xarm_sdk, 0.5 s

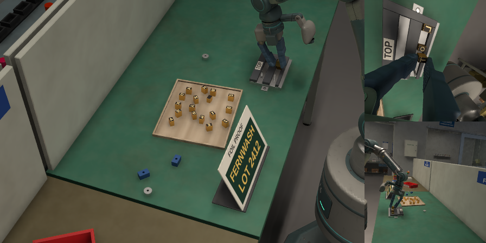R 273 -397 59, -27 11 -96, -90 33 29, 18. Base. Camera 547 1064 1225, 3 -71 -70, -100 -2 -3
arm.set_servo_cartesian([273.3, -397.3, 58.6, 163.1, 0.7, -110.1])
arm.set_gripper_position(169)
base.move(0.0, 0.0, 0.0)

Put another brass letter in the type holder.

arm.set_servo_cartesian([272.2, -401.5, 41.7, 163.1, 0.7, -110.3])
arm.set_gripper_position(96)
